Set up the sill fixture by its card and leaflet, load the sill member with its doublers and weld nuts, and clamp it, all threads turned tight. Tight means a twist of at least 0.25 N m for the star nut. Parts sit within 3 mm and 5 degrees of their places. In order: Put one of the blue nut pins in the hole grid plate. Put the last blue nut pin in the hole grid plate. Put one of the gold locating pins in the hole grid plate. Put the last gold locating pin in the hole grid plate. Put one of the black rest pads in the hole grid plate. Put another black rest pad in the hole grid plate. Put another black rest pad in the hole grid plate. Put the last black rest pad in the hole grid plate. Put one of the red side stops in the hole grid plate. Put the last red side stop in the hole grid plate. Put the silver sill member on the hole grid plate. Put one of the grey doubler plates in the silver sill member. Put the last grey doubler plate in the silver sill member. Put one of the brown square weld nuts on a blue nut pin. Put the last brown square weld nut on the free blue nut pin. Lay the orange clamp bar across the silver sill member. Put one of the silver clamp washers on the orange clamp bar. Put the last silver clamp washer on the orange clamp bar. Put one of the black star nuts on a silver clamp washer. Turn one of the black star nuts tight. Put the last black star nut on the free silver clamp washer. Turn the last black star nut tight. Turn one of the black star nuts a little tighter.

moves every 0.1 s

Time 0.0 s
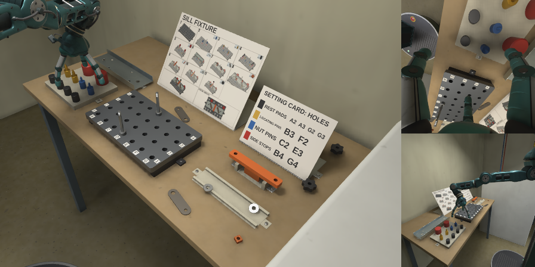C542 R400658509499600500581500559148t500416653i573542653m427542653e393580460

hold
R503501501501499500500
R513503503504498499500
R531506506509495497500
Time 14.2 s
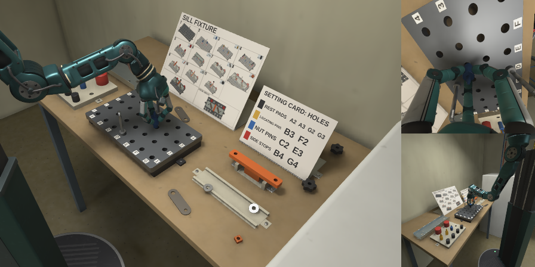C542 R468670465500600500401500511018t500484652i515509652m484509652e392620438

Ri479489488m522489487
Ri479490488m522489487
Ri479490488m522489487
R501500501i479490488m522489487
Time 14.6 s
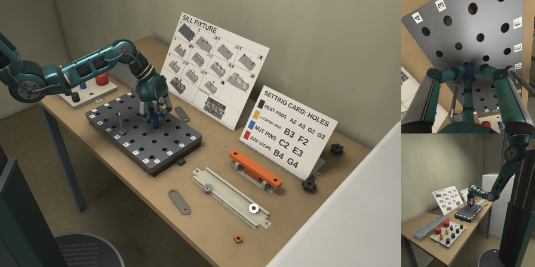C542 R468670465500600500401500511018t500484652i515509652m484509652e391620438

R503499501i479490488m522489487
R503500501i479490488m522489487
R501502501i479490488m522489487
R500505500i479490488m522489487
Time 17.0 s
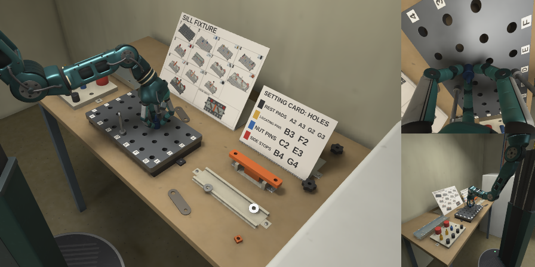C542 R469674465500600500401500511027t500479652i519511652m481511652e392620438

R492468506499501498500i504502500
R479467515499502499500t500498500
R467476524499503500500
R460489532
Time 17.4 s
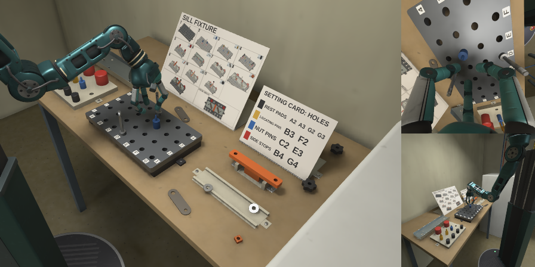C542 R461661471502600499401502513036t500474652i523513652m477513652e388621440

R456500537499502501500
R457504538500503502500
R458505538500503502500
R458505538500502502500
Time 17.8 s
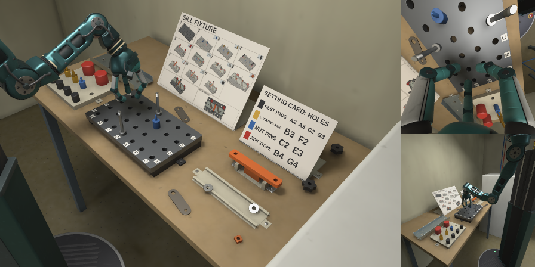C542 R443662486501600498401501517036t500474652i523513652m477513652e382622444

R458505539500502502500
R458504539500502502500
R458504538500502501500
R457504538501502501500
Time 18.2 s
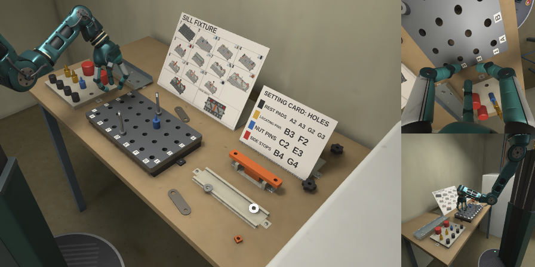C542 R425663503499600498402500519036t500474652i523513652m477513652e378620451

R457505538501502501500
R457504538501502501500
R457504537501502501500
R456504537501502501500
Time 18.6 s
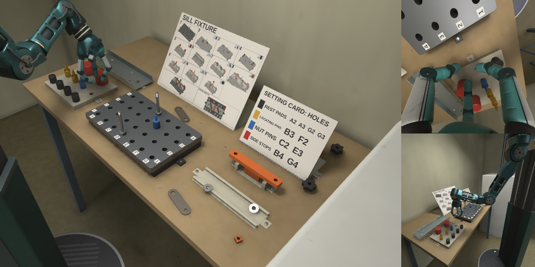C542 R410665516499600498403499522036t500474652i523513652m477513652e373617460

R457508536501502500500
R458513535501502500500
R467520527501502500500
R481528516501502499500
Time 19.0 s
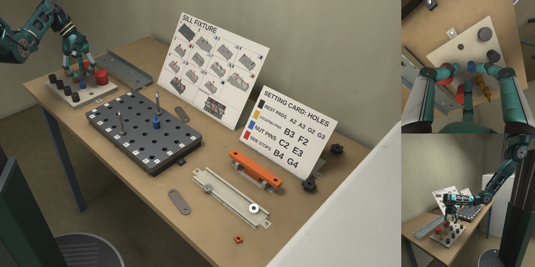C542 R391670532499600499403499526036t500474652i523513652m477513652e368611471

R493531506
R498527501
R500518500
R500509500
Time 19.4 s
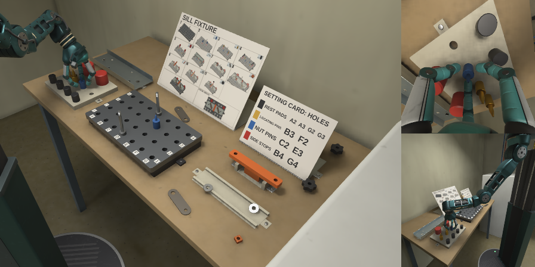C542 R389680534500600500404500527036t500474652i523513652m477513652e367609474

hold
hold
Rt500505500i497498500m504498500
hold
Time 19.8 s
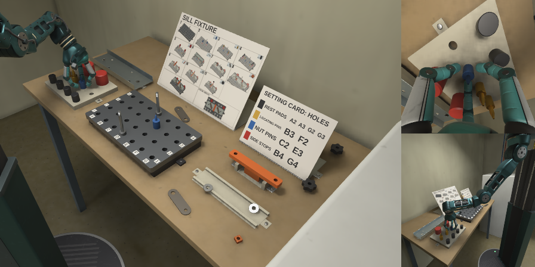C542 R389681534500600500404500527035t500475652i522513652m477513652e367609474

Ri497498500m504498500
Rt500505500i496498500m504498500
Rt500505500m504498500
Ri496498500m504498500
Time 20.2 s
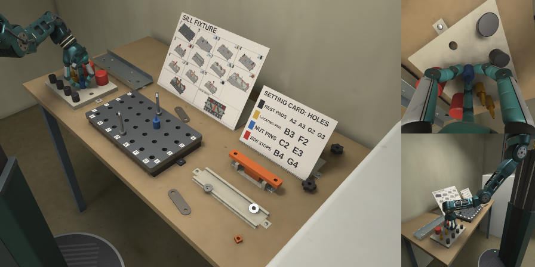C542 R389681534500600500404500527024t500481652i518510652m482510652e367609474

Ri496498500m504497500
Rt500499500i496498500m500500499
Rt500506497i494496497m507496496
Rt500512494i487492492m515491491
Rt500513494
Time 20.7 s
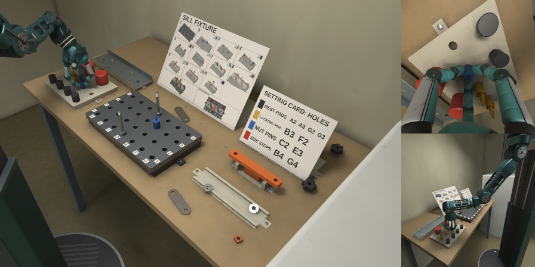C542 R389681534500600500404500527020t500483652i516509652m483510652e367609474

Rt500511495
Rm514492493
hold
hold
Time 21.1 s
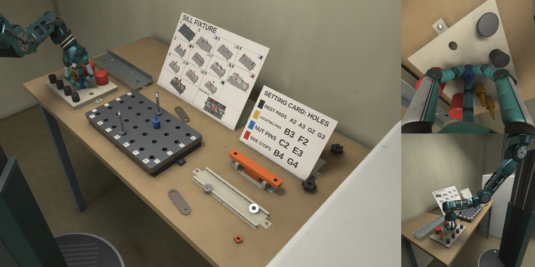C542 R389682534500600500404500527019t500484652i515509652m484509652e367609474

R500492500
R501484499
R508480492500498500500
R517480483499496500500t500511495i487492493m515491492
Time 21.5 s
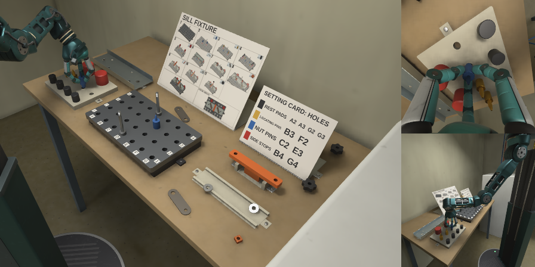C542 R391675532500600500403500525019t500484652i515509652m484509652e367611472

R527484471499494501500t500513494i485491491m517490491
R534488464499494501500t500515493i483490490m518489489
R538492460500494501500i482489489m519488489
R538493460500494500500m519488489
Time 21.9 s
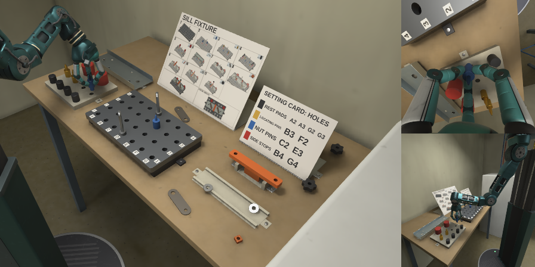C542 R405670517498600500401498516018t500484652i515509652m484509652e371618459

R537493459500494500500m519488489
R537493460499493500500
R537494459499494499500
R536495459500494499500
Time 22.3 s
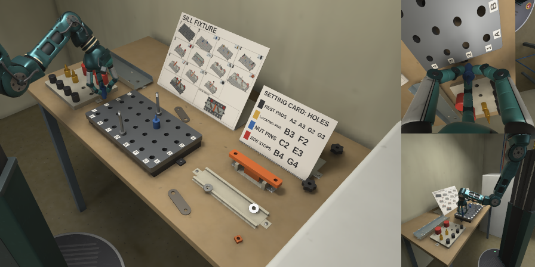C542 R420667500499600499400499507018t500484652i515509652m484509652e374623446

R536497458500494499500
R536499458500494500500
R535500459500494499500
R534502460500494499500
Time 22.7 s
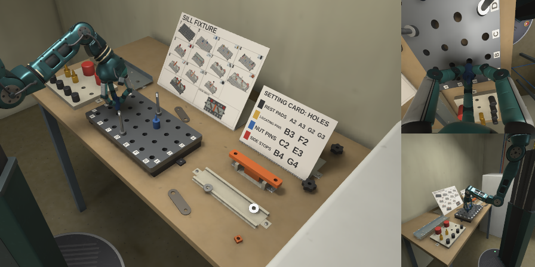C542 R435667483499600500400499498018t500484652i515509652m484509652e374624436

R527507467500494499500
R520510477500495499500
R510508488500497499500
hold
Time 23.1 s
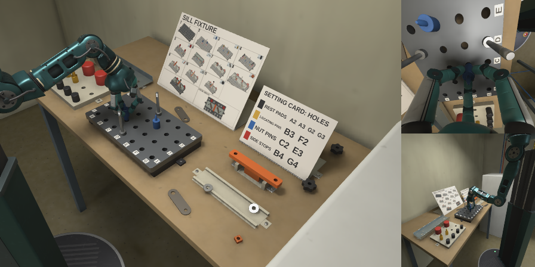C542 R443670474500600500400500492018t500484652i515509652m484509652e374625433

hold
hold
hold
hold
R500501500
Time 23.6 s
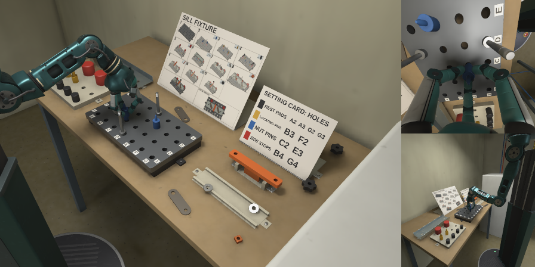C542 R442670474500600500400500492018t500484652i515509652m484509652e374625432

R500502501
R500503501
R500504501
R500505500
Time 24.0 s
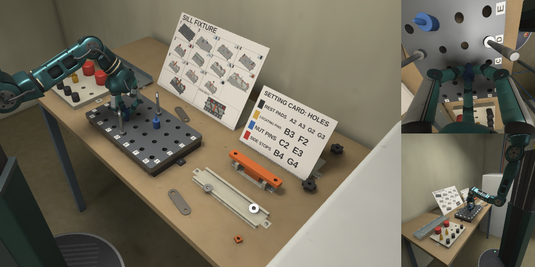C542 R442671475500600500400500492018t500484652i515509652m484509652e374625432

R500505500
R500505500
R500505500
R500505500
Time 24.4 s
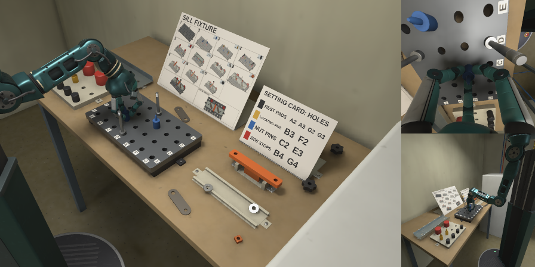C542 R442673475500600500400500492018t500484652i515509652m484509652e374625432

R500505500
R500505500m519488489
R500505500m519488489
Rm519488489
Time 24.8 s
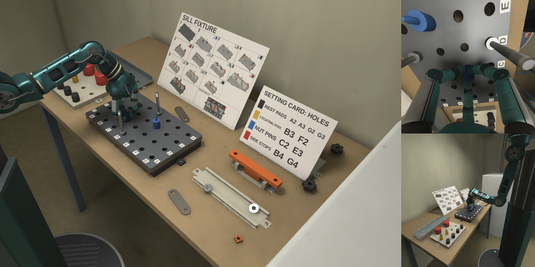C542 R442675475500600500400500492018t500484652i515509652m484509652e374625432

Rm519488489
Rm519488489
Rm519488489
Rt500511495i486492492m514491492
Rt500504499i495497498m505497498
Rt500499500i501500500m499500500
R500501500t500499500
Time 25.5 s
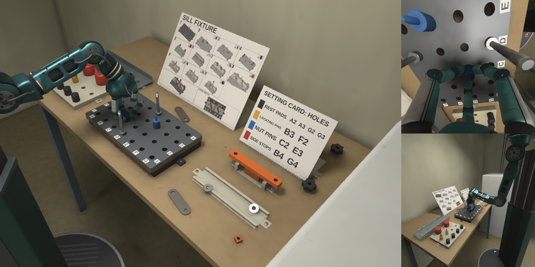C542 R442675475500600500400500492021t500483652i517510652m483510652e374625432

Rt500498500i501501500m499501500
R500500500t500498500i502501500m498501500
R500497500t500493500i505503500m495503500
R499485501500499499500t500493500i506503500m494503500
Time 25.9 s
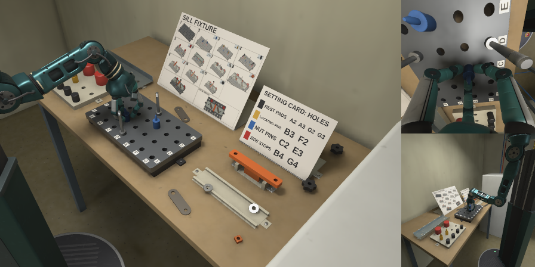C542 R442674475500600500400500492029t500478652i520511652m480512652e374625432

R498473503499498499500t500494500i504502500m496502500
R490467511498496499500
R481469521498494499500
R472481531498492500500
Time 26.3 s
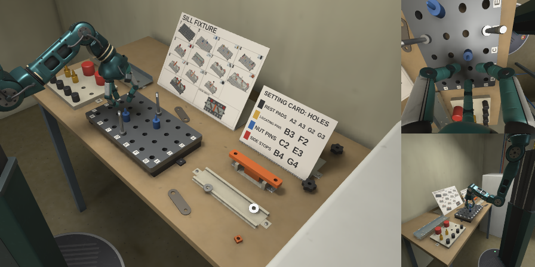C542 R437661481503600498401502485036t500474652i522513652m477513652e374625434

R467494538499492501500
R464501541500492502500
R464503540500492502500
R464504540501492502500
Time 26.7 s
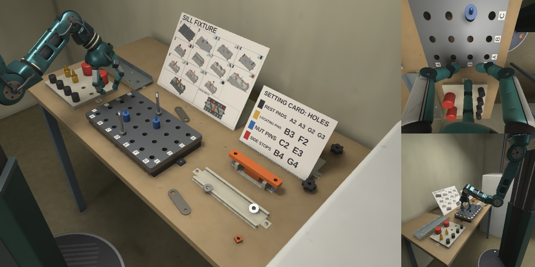C542 R422661497501600497404500474036t500474652i522513652m477513652e373624439

R464504540501493502500
R464504539501493502500
R464504539501492501500
R463504539501492501500
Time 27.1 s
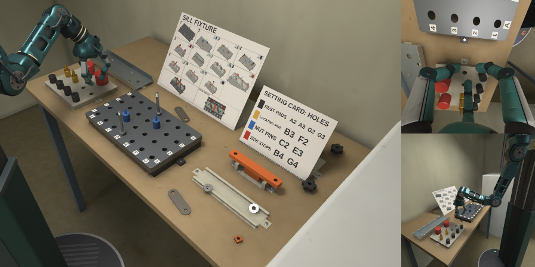C542 R407663514500600498407499463036t500474652i522513652m477513652e371623447

R463504540502493501500
R463504540502493501500
R463504538501493501500
R463504538501492501500
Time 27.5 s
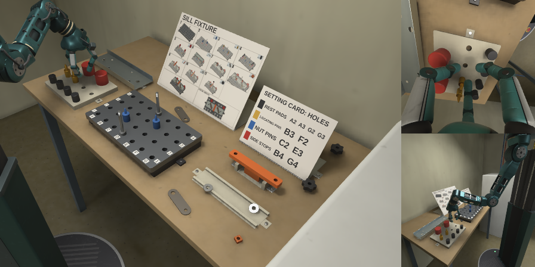C542 R391664530499600499411499454036t500474652i522513652m477513652e368619457

R464506538501492501500
R467514535501492500500
R473522530501493499500
R484528518501495499500
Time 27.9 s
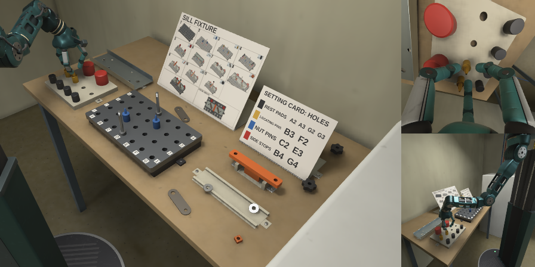C542 R379671544500600499417499445036t500474652i522513652m477513652e364614468

R494529507501497500500
R500527500
R501521499
R501512499
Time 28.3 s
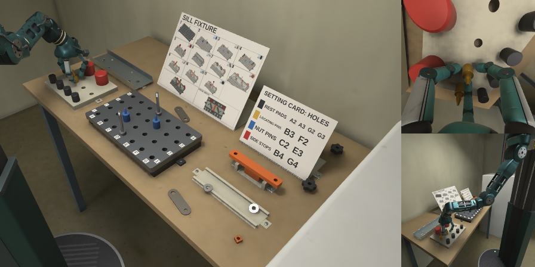C542 R378681544499600500418499443036t500474652i522513652m477513652e363613470

hold
hold
Rt500502500i498499500m502499500
Rt500505500i497498500m504498500
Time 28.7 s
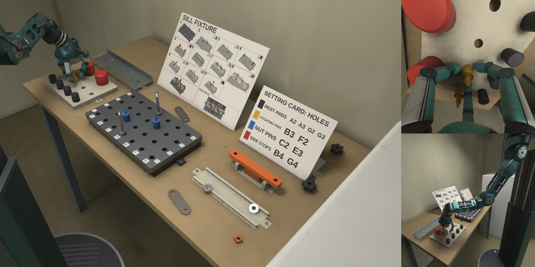C542 R378681544500600500418500443034t500475652i522513652m478513652e363613469

hold
Rt500505500i497498500m504498500
Rt500505500i496498500m504498500
Rt500505500m504498500
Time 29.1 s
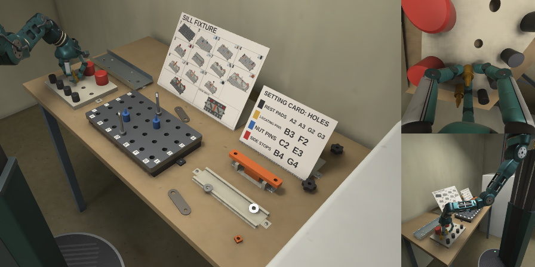C542 R378681544500600500418500443024t500481652i518510652m482510652e363613469

Rt500505500i496498500m504498500
Rt500499500i496498500m499500500
Ri496498500
Rt500505498i496498498m506497497
Rt500512495i490494494m514492493
Rt500514494i487492492m517490492
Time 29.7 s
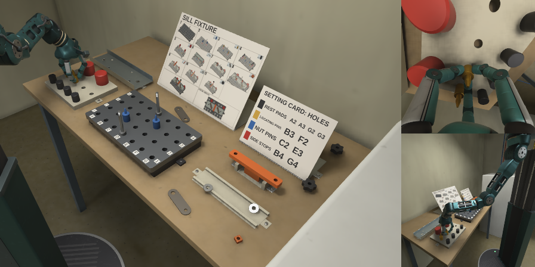C542 R378682544500600500418500443019t500483652i515508652m483510652e363613469

hold
hold
R500492500
R502483499
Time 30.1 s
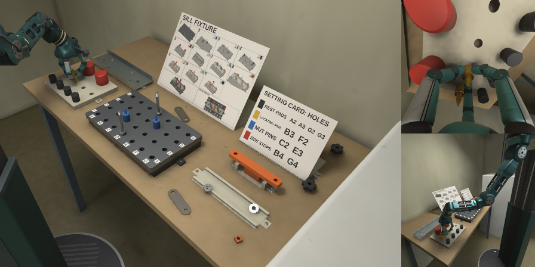C542 R378679545500600500418500443019t500483652i515508652m484510652e363613469

R511478492499503500500
R522479483498505501500
R533483473497506502500
R542487467497507503500t500514494i485492492m518491491
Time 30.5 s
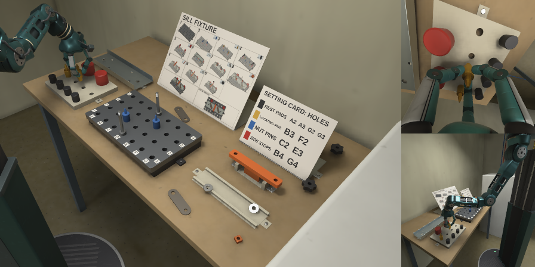C542 R388671536498600497414497449019t500483652i515508652m484510653e367616464

R545491463497508503500t500515493i483491490m520490489
R545492463497508502500t500517492i481490489m522489488
R544493463497508501500m522489487
R544493463498508501500t500516492m522489487
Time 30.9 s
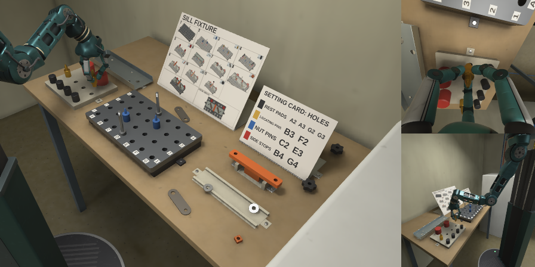C542 R407668521494600495409492460018t500484652i514508652m484509652e373619456

R543493462498508500500m522489487
R543493461498509500500m522489487
R543493460499509500500m522489487
R542494460499509500500i482490489m522489487
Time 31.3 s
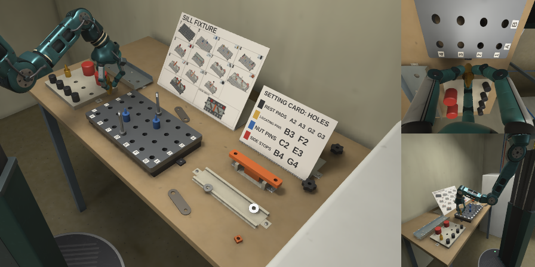C542 R425665504492600494405491472018t500484652i514508652m484509652e378621449

R541494460499509499500m522489487
R541493459500509499500m522489487
R540494459500508498500m522489487
R539495457500508498500m522490487
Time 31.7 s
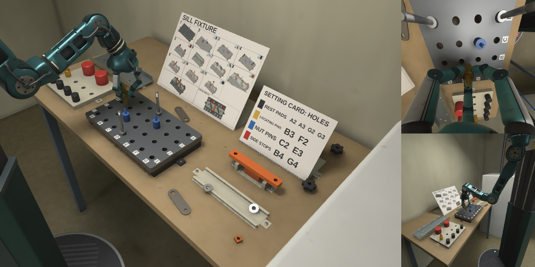C542 R442662487493600495402493484018t500484652i514508652m484509652e382622443

R536498455500509498500m522490487
R534500453501509498500i482490489m522490487
R532503451501509497500i482490489m522490487
R530505450500509497500i482490489m522490487
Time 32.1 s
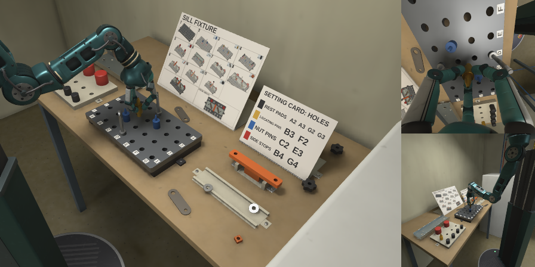C542 R457663467496600498400495497018t500484652i514508652m484509652e386622437

R529508451500508497500i482490489m523490487
R529511454501508497500i482490489m523490487
R524514463501507497500i482490489m523490487
R517516474501506497500i482491489m523490487
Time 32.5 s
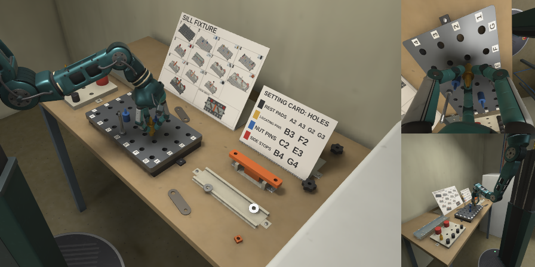C542 R467668450499600500400499508018t500484652i514508652m484509652e388622432

R508511487i482491489m523490487
Ri482491489m523491487
R499500500i482491489m523491487
Ri482491490m523491487
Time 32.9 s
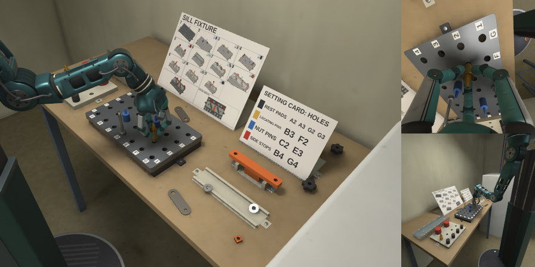C542 R469670448500600500400500510018t500484652i514508652m484509652e388622431

R500500500i482491490m523491487
R500501500i482491490m523491487
R500502500501500499500i482491490m523491487
R499503500i482491490m523491487
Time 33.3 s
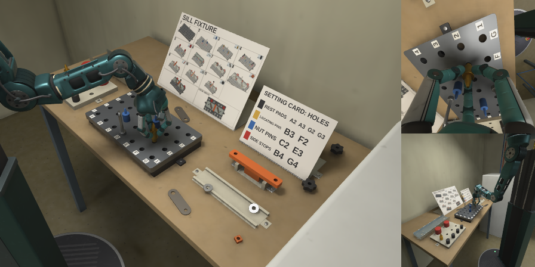C542 R469670448501600500400501509018t500484652i514508652m484509652e388622431

R499504500i482491490m523491487
R499505500i482491490m523491487
R500505500i482491490m523491487
R500505500i482491490m524491487
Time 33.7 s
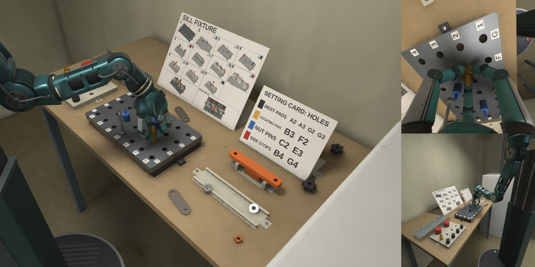C542 R469672448501600501400501510018t500484652i514508652m484509652e387622431

R500505500i482491490m524492487
R500505500i482491490m524492487
R500505500i482491490m524492487
R500505500i482491490m524492487
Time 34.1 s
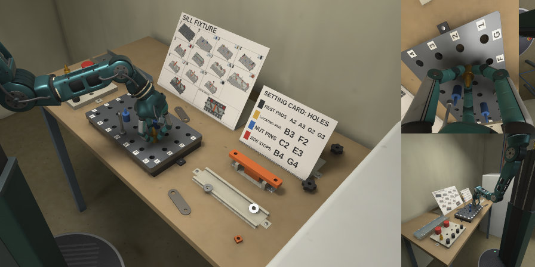C542 R469675448501600501400501510018t500484652i514508652m484509652e387622431

R500505500i482491490m524492487
Ri482491490m524492487
Ri482491490m524492487
Ri482491490m524492487
Rt501516492i482491490m524492487
R499503501t501512494i486493493m518493491
Rt500504498i495498498m507498497
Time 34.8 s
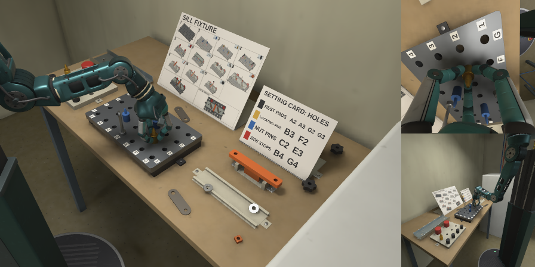C542 R469675448501600501400501510019t500483652i515509652m484509652e387622431

R500502501t500499500i501500500m499500500
R500501500t500499500
Rt500498500i501501500m499501500
R499500500t500498500i502501500m498501500
R499497500t500493500i505503500m495503500
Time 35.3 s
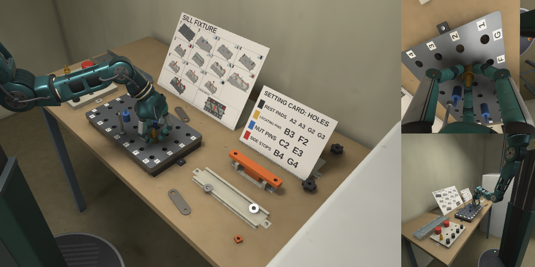C542 R469675448501600501400501510023t500481653i517510652m482511653e387622431

R499485500499499500500t500493500i507504500m494503500
R499472502i505503500m497502500
R493464511498496499500
R484465522497493500500
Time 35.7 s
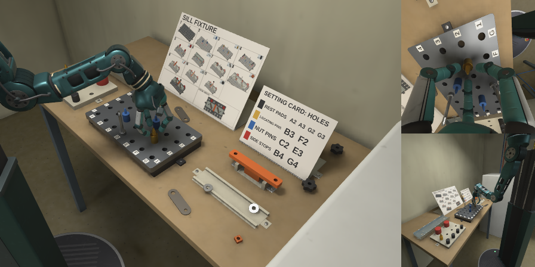C542 R468667448501600500400501508036t500474653i523513652m477513653e387622432

R474477533497491501500
R467491541499491501500
R463500544499491502500
R463502544500491502500
